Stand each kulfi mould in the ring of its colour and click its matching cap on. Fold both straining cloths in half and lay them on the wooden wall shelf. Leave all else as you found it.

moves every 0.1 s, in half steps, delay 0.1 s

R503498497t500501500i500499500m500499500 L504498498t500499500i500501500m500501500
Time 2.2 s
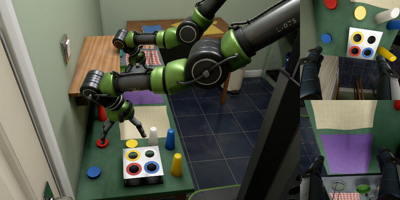C535 R480665532500600500401500485127t500425646i512574647m488574647e540587496 L472654410500600500599500515126t500575645i512426647m488426647e534569386

R505500483502492504500t500509500i500491500m500491500 L500504494500504506500t500491500i500509500m500509500
R509502462500478511500t500512500i500488500m500488500 L495514487500508514500t500488500i500512500m500512500
R517504436500464517500t500511499i500489499m500489499 L492522479502514521500t500489500i500511500m500511500
R522500416502458518500t500510499i500490499m500490499 L492526471504518528500t500489500i500511500m500511500
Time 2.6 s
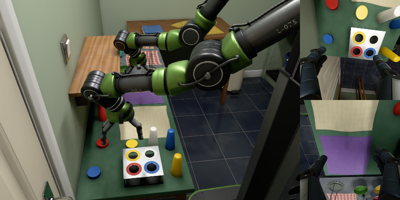C535 R481665527495600500403495475108t500437646i512562647m488562647e546591492 L470657409494600500599506511109t500564646i512438647m488438647e536572385

R528498400502456518500t500511500i500489500m500489500 L495522465504522534500t500489500i500511500m500511500
R530498387500456517500t500512500i500488500m500488500 L503516459504526537500t500489500i500511500m500511500
R532496382500454517500t500512500i500488500m500488500 L513506454504528537500t500489500i500511500m500511500
R532494376500454517500t500512500i500488500m500488500 L521496448504530537500t500489500i500511500m500511500
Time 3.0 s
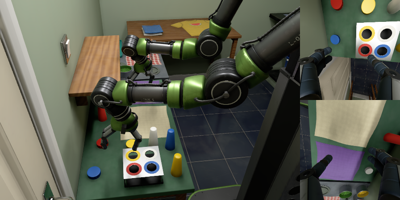C535 R485665509485599498414486450080t500451645i512548647m488548647e562597482 L469660402474596505597526497082t500550646i512451647m488451647e550584380

R533490372502454516500t500503500i500497500m500497500 L528488441502530535500t500497500i500502500m500502500
R535486367500454514500t500512499i500491500m500491500 L535482437502532535500t500488499i500509500m500509500
R536482366502454513500t500503500i500498500m500498500 L539476432504532537500t500499500i500501500m500501500
R535480367502454513500t500513498i500490499m500490499 L543472431504532537500t500489499i500509499m500509499
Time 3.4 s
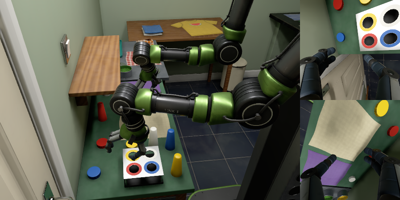C535 R491663483477597494436480426061t500461645i512539647m488539647e578600477 L475656391454587516585548478065t500541646i512459647m488459647e569594373

R535478367503454511500t500499500i500499500m500499500 L546466428504530537500t500502500i500500499m500500499
R536476369502452510500i500501500m500501500 L549462428502530535500i500499500m500499500
R536476369503452508500 L552460425502532535500
R535474370503452508500 L555458425501532537500
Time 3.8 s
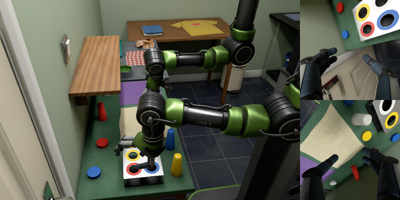C535 R496659463474596490457479412061t500461645i512538646m488538646e586600477 L481651380442577526570563467065t500541646i512459647m488459647e588599368

R533472369503452508500 L556456424502532535500
R535472370503452508500 L556454424502532535500
R535472370504452507500 L556452424502532535500
R535470370504454507500 L559452423501532537500
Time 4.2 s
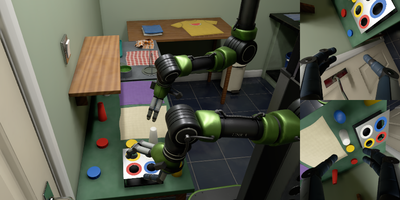C535 R502655440473595485485480403062t500460645i512539646m488539646e587600478 L491643366434563540547577457066t500542646i512459647m488459647e604600368

R535468370503454506500 L560452425501532537500
R536468372503452506500 L560452425501532537500
R536468372504452504500 L559452426501532537500
R538466373504452504500 L557452428501532537500
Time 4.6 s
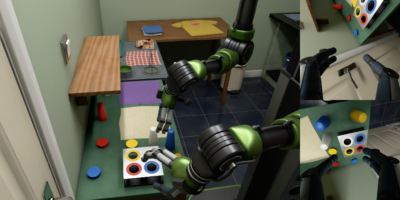C535 R508649417474595481513484402062t500460645i512539646m488539646e582600474 L501634353430548554520585451066t500542646i512459647m488459647e611599373

R536464372504452504500 L556452429501532537500
R538464373504452504500 L556452429501532537500
R538464373504452504500 L556454432501532537500
R538462373507454504500 L555454433501530537500
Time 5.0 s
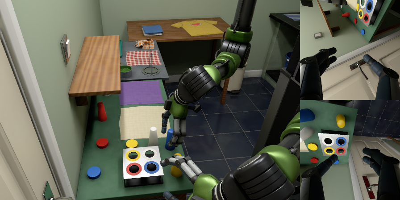C535 R514643392478595477544488411062t500460645i512539646m488539646e578599465 L511624339434530569489586451066t500542646i512459647m488459647e608600375

R539460374507454504500 L553456438501530537500
R539460374507452504500 L551458441501530537500
R538462379507452504500 L547462445501532537500
R536462383506452506500 L542464449502530535500
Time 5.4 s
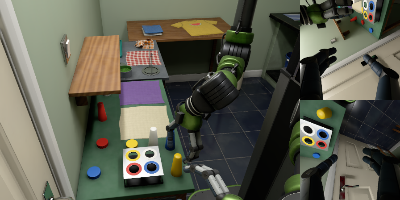C535 R520637373482596476565493424062t500460645i512539646m488539646e574596451 L519618330441517579465582455066t500542646i512459647m488459647e602600369

R534464394506454506500 L537466455501528531500
R531466403507454504500 L534470461501524528500
R526472420507460504500 L529474470499520524500
R522476436506466503500 L525480477501516520500
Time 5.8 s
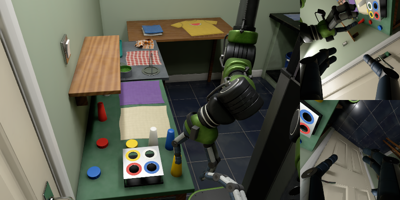C535 R526631353486596477584499446062t500460645i512539646m488539646e573592439 L525612322452506587443573463066t500542646i512459647m488459647e598600360

R516484460503476503500 L517484485500512514500
R509490481
R504496496
hold
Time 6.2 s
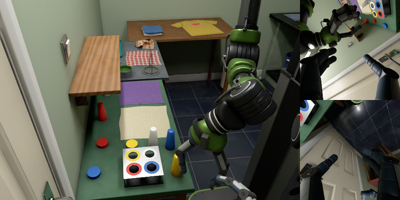C535 R527629349487596477589500453062t500460645i512539646m488539646e573590436 L527611320455504589438571466066t500542646i512459647m488459647e596599356

hold
hold
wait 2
R502498504 L503498503
hold
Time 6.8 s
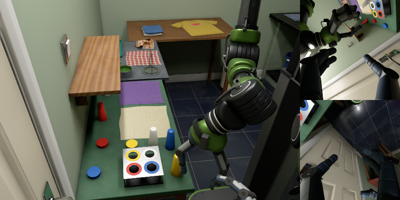C535 R527629349487596477588500453062t500460645i512539646m488539646e573590436 L527611320455504589438571466066t500542646i512459647m488459647e596599356

L503498506
hold
R503498503
hold
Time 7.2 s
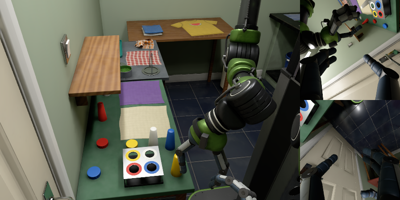C535 R527629349487596477588500453062t500460645i512539646m488539646e573590436 L527611321455504589438571466066t500542646i512459647m488459647e597599357

B500499500
B499492499
B498480498
B496465497
B494453496
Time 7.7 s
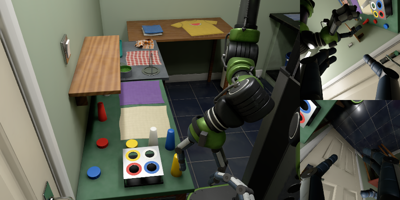C535 R527630355487597477588501453062t500460645i512539646m488539646e573590444 L526611327456503590438571467066t500542646i512459647m488459647e596599365

B493444495
B492438494
B492436494
B492438495
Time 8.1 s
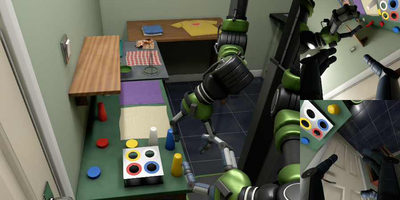C535 R525629385487596477587500451062t500460645i512539646m488539646e573590471 L524610357457504590437571467066t500542646i512459647m488459647e595599391

B493443495
B494451496
B496461496
B497474498
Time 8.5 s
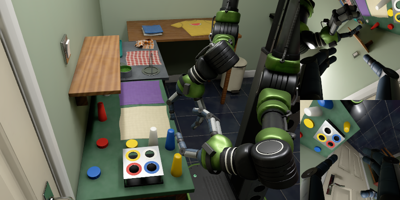C535 R524629407487596477587500450062t500460645i512539646m488539646e573590492 L523610379458504591437571468066t500542646i512459647m488459647e593599411

B499487499
hold
hold
hold
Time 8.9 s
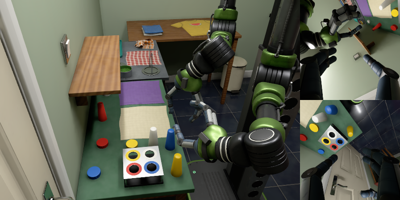C535 R524629410487596477587500450062t500460645i512539646m488539646e573590495 L522611382458504591437571468066t500542646i512459647m488459647e593599415

hold
hold
hold
hold
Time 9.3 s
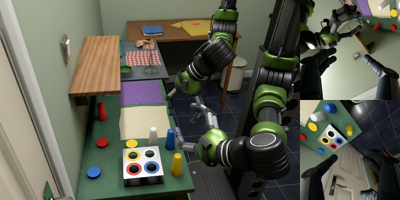C535 R524629410487596477587500450062t500460645i512539646m488539646e573590495 L522610382458504591437571468066t500542646i512459647m488459647e593599415

hold
hold
hold
hold
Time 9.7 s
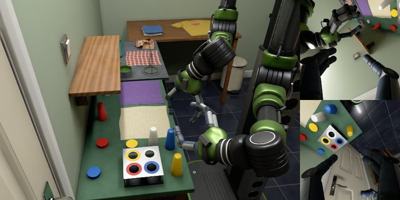C535 R524629410487596477587500450062t500460645i512539646m488539646e573590495 L522611381458504591437571468066t500542646i512459647m488459647e593599415

hold
R503500506 L503500506
R502508504e500508497 L502506504e500510497
R501520501e500520497 L501520501e498522496
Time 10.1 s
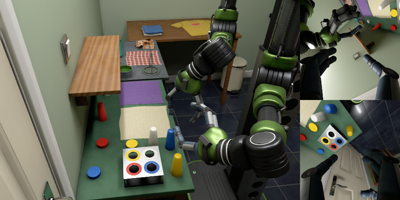C535 R524630410487596477587500450062t500460645i512539646m488539646e573590495 L522611382458504591437571468066t500542646i512459647m488459647e593600415

R501536501e500536497 L501536501e500538497
R501550501e499546499 L501550501e499546499
R501562501e500552500 L501562501e500550500
R501560501e500552500 L503558503e499552499
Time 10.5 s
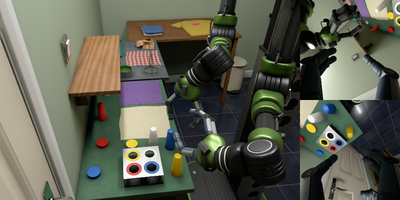C535 R524638410487596477587500450062t500460645i512539646m488539646e573598495 L522619381458504591437571468066t500542646i512459647m488459647e593607415

R503554503e499552499 L503554503e499552499
R503548503e499552499 L503548503e499552499
R503548503e499552499 L503550503e499552499
R501550501e499552499 L503550503e499552499
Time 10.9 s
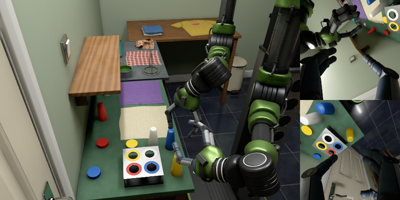C535 R524649410487596477587500450062t500460645i512539646m488539646e573607495 L522630381458504591437571468066t500542646i512459647m488459647e593616415

R501550501e499552499 L501550501e499552499
R500550503e499552499 L500550503e499552499
R500552503e499552499 L500550503e499552499
R502552504e499552499 L502552504e499552499
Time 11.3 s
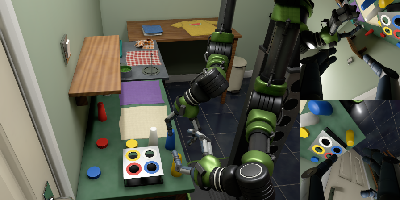C535 R524658410487596477587500450062t500460645i512539646m488539646e573616495 L522639381458504591437571468066t500542646i512459647m488459647e593625415

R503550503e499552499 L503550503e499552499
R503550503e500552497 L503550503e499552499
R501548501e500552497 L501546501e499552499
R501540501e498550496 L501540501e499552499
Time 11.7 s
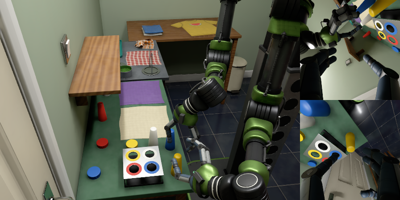C535 R524666410487596477587500450062t500460645i512539646m488539646e573625495 L522647381458504591437571468066t500542646i512459647m488459647e593634415

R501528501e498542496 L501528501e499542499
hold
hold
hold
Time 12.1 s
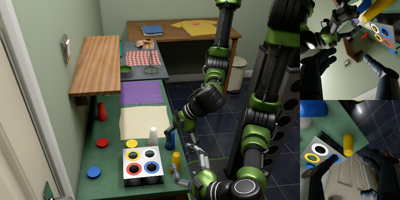C535 R524669410487596477587500450062t500460645i512539646m488539646e573630495 L522651381458504591437571468066t500542646i512459647m488459647e593640415

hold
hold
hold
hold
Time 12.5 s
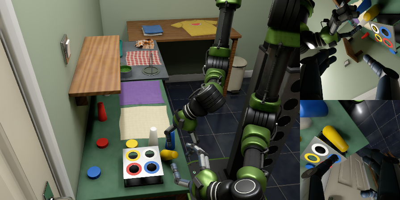C535 R524669410487596477587500450062t500460645i512539646m488539646e573630495 L522651381458504591437571468066t500542646i512459647m488459647e593640415

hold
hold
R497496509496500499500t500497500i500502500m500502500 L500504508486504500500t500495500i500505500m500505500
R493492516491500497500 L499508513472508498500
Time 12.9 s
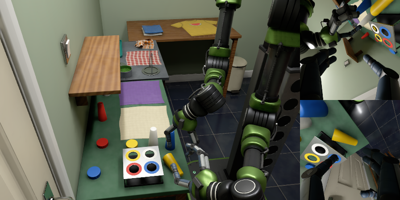C535 R524669410487596477587500450063t500460645i512539646m488539646e573630495 L522651381459505591437570467064t500541646i512460647m488460647e593640415

R489488523487498496500 L498512520459512497500t500495500i500505500m500505500
R487484529484498493500 L496514524456512497500i500502500m500502500
R487482531481498493500 L496518527453514497500t500489498i500508499m500508499
R484480534480498492500 L495520528453514497500t500496499i500503499m500503499
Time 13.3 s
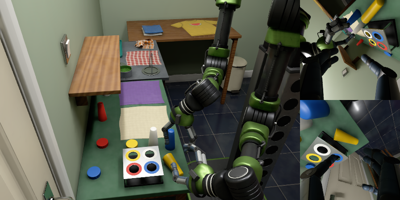C535 R521667414490594468587492451066t500458645i512540646m488540646e572633502 L521654385466529589435562455052t500534645i512465647m488465647e594640418

R483478536479498494500 L494524530453514497500t500501500i500501500m500501500
R480478539477498492500 L495526531455512498500
R480478539476498491500 L495528534453512500500
R478476540476498491500 L495528534453512500500i500499500m500499500
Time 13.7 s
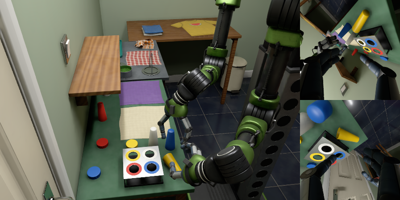C535 R518663420495590456587482454066t500458645i512540646m488540646e573636510 L520660390473553580432549445051t500535645i512467647m488467647e596640424

R479476543474498492500 L497528535453512497500
R479476543474496492500 L497530535453512497500
R479476543473496491500 L497530535453512497500
R479476543474498489500 L498532537453512497500
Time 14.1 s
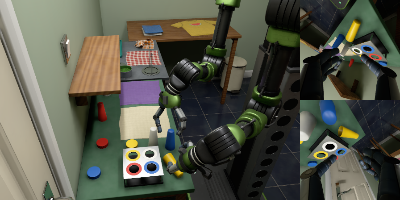C535 R514659427502581441586469460066t500458645i512540646m488540646e574638519 L520666396480576562428531438052t500535645i512466646m488466646e602640430

R480476542474498489500 L498532537455512498500
R480476542474498492500 L500532535455512498500
R480478542474498492500 L501532534455514498500
R481478540476498494500 L502532532453514500500
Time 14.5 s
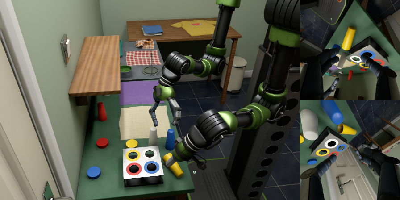C535 R510655433506572431585460466066t500458645i512540646m488540646e576639525 L519672401485589543424517438052t500535645i512466646m488466646e611639435

R481478537477498492500 L505532532453514500500
R483480536477498492500 L506532531453514500500
R484482534479498494500 L508530527455514501500
R484482532481498493500 L511530524455516504500
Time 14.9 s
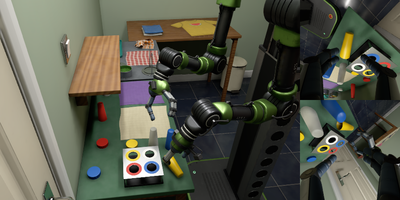C535 R507651439510561422583452473066t500458645i512540646m488540646e578640529 L520678405488598517418500442052t500535645i512466646m488466646e622637434

R487484529483498495500 L513528521456516505500
R488486524486500495500 L516526518458518507500
R492488520487500496500 L516522512462516508500
R495490514490500496500 L514518508468514508500
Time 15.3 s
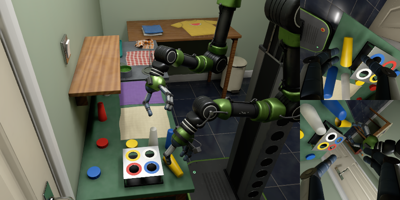C535 R504648444513553416582446479066t500458645i512540646m488540646e579640531 L522683408484598491413482454052t500535645i512466646m488466646e632634430

L510510504480508506500
L506504503
hold
hold
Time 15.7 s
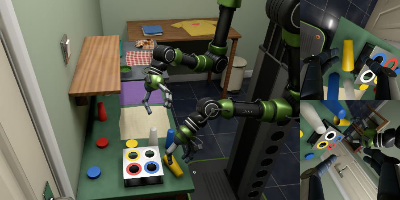C535 R504648444513551415581445480066t500458645i512540646m488540646e579640532 L523684408482597485412478458052t500535645i512466646m488466646e635633428

hold
hold
hold
L504500498
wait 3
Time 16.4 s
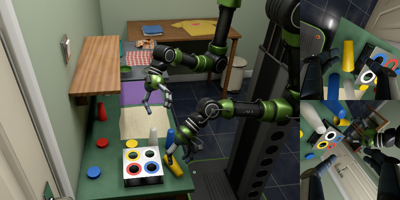C535 R504648444513551415581445480066t500458645i512540646m488540646e579640532 L523684408482597486412478457052t500535645i512466646m488466646e635633428

L497524497499496499500t500496500i500504500m500504500
L494550494499492499500t500495500i500505500m500505500
L494562494499492499500i500505500m500505500
L496554496t500495500i500505500m500505500
L499534499t500495500i500505500m500505500
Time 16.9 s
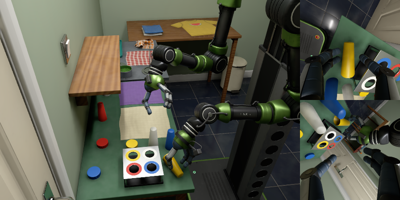C535 R504648444513551415581445480066t500458645i512540646m488540646e579640532 L523692407484597484414478454043t500531645i512471647m488471647e633634427

L500516500t500495500i500505500m500505500
Lt500496500i500505500m500505500
Lt500496500i500505500m500505500
Lt500496500i500505500m500505500
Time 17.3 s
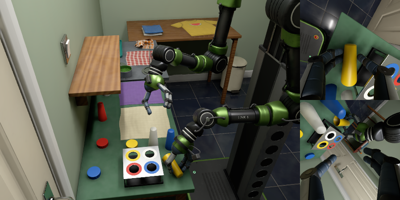C535 R504648444513551415581445480066t500458645i512540646m488540646e579640532 L522695407484597484414478454032t500525645i512476647m488476647e632634427

Lt500501500i500505500m500499500
Lt500497499i500502499m500502499
Lt500492497i500505498m500506498
Lt500486495i500508497m500510497
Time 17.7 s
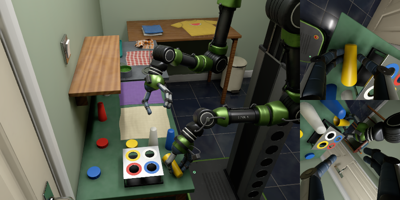C535 R504648444513551415581445480066t500458645i512540646m488540646e579640532 L522695407484597484414478454029t500524645i512479646m488477646e632634427

Li500509497m500510497
Lt500488497
R501498501 L501496501t500489497m500511497
R497500500499498499500 L501486501
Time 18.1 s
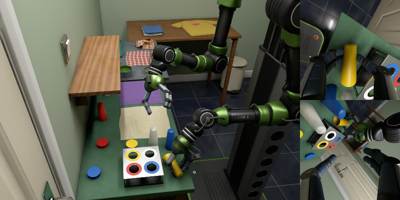C535 R504648444513551415581445480066t500458645i512540646m488540646e579640532 L522695407484597484414478454028t500523644i512479646m488477646e632634427

R492500500496498496500 L502470504500500503500
R486500500496498493500 L500448511503504508500
R483500500494496492500 L494430521507506513500
R484500499495496490500 L481416529512510519500
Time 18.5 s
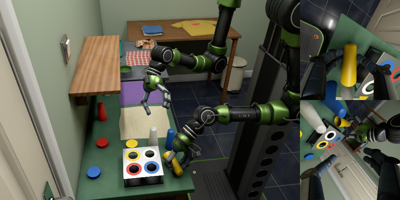C535 R502648444516549414580443482066t500458645i512540646m488540646e577640530 L522690408481597485414476455028t500523644i512479646m488477646e635633427

R482502499494496489500 L468406536513512524500
R480502498493496490500 L456402538515512528500
R482502499493496490500 L447402541515512528500
R482502499494496492500 L444408538516512529500
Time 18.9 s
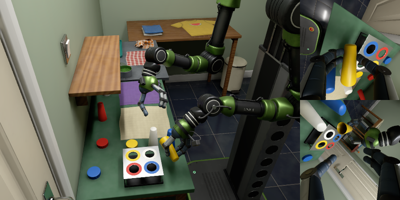C535 R499649444521544413577437486066t500458645i512540646m488540646e573639529 L516674414467594495415468458028t500523644i512479646m488477646e635633427

R484500499496496493500 L446416537515512528500
R489500500496496493500 L454428531513510524500
R492500500 L462444525510508518500
L478464515
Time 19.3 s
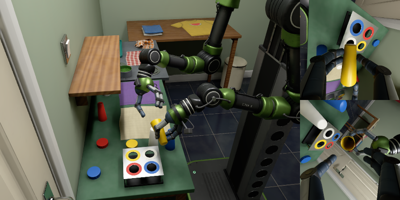C535 R496649443525541412574433490066t500458645i512540646m488540646e569639528 L506659420453588505418459461028t500523644i512479646m488477646e631634427

L490484507503502506500
R501498501
L501498501
hold
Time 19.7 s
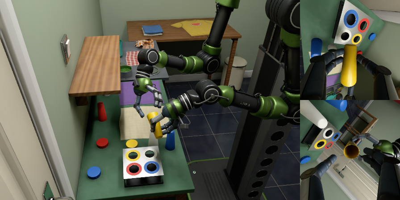C535 R496649444525540412573433491066t500458645i512540646m488540646e569638527 L504656421450586507419457461028t500523644i512479646m488477646e630635427

R503500497499500499500t500504500i500496500m500496500
R508508480t500505500i500495500m500495500
R516518460497500497500t500505500i500495500m500495500
R518522451t500505500i500495500m500495500
R517520456497500500500t500505500i500495500m500495500
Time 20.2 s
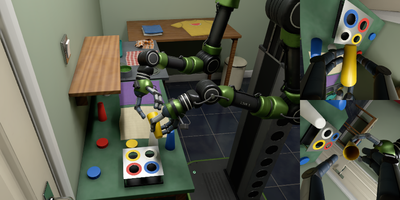C535 R497651439526539412573432491057t500463645i512536646m488536646e569638526 L504656421450586507419457461028t500523644i512479646m488477646e630635427

R511512471t500505500i500495500m500495500
Rt500505500i500495500m500495500
R503500497t500505500i500495500m500495500
Rt500504500i500495500m500495500
